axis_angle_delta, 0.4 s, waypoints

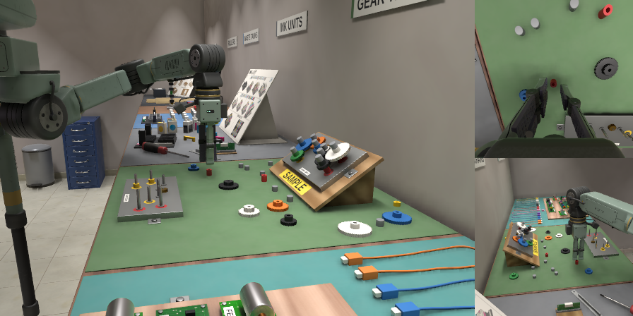R 639 -35 874, 0 0 -100, 0 -100 0, 24. Base. Camera 505 -1003 1102, 21 95 -23, 98 -21 0

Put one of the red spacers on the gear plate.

position: -0.1 0.0 -2.6; rotation: 0.79 -0.47 0.40 0.2; gripper: 1.9
base: 0.0 0.0 0.0
